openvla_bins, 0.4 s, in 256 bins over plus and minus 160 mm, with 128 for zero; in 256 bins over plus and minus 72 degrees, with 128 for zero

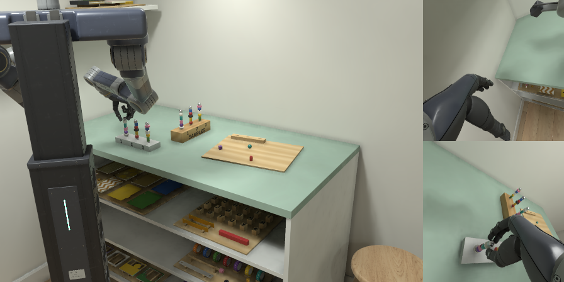R -397 -106 1872, 3 93 36, 87 -20 45, 17, tips 14 31 124, 24 64 125, 6 63 125, -10 40 63, -22 40 56. L -713 -169 1704, 2 93 36, 17 35 -92, 96, tips 15 12 123, 21 -106 124, 4 -106 125, -13 -107 122, -28 -104 102. Base. Camera 683, -2 -93 -36

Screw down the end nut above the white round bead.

128 128 129 127 110 121 54 129 127 128 128 129 128 128 129 128 128 128 130 128 128 129 128 128 128 128 128 128 255 128 128 128 128 128 128 128 128 128 128 128 128 128 128 128 128 128 128
